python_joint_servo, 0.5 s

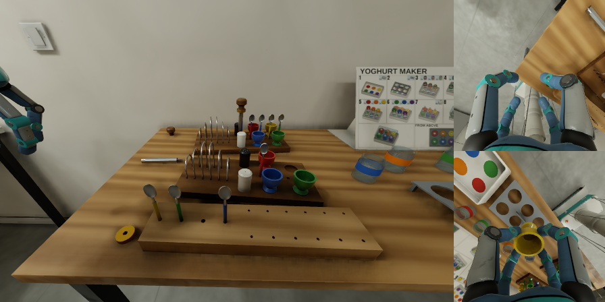R joints 89 114 -92 104 106 -83 -86, 330 -573 257, 0 -1 -100, -5 100 -1, 38, tips 0 -26 123, 25 0 123, 0 25 122, -26 0 123. L joints 107 82 -114 127 -81 63 50, 364 314 180, 1 -1 -100, 99 -15 1, 49, tips 0 31 123, 31 0 123, 0 -31 123, -32 0 123. Torso joints 447. Base. Head 0 30. Camera 167 0 284, 87 0 -50, 0 -100 0
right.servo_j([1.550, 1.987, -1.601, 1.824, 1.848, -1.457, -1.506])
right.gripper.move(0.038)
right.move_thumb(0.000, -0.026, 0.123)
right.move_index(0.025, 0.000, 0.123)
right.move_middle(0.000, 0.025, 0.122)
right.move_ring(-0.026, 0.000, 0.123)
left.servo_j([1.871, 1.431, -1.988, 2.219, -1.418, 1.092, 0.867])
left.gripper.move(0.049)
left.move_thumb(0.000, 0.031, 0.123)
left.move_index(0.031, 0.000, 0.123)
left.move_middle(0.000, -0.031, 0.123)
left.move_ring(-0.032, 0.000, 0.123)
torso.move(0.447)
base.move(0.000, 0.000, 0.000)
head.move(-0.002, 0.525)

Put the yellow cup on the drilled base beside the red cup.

right.servo_j([1.513, 1.781, -1.573, 1.941, 1.798, -1.369, -1.335])
right.gripper.move(0.023)
right.move_thumb(0.000, -0.011, 0.116)
right.move_index(0.002, -0.003, 0.113)
right.move_middle(-0.002, 0.004, 0.113)
right.move_ring(-0.003, -0.003, 0.113)
left.gripper.move(0.050)
left.move_thumb(0.000, 0.031, 0.122)
left.move_middle(0.000, -0.031, 0.122)
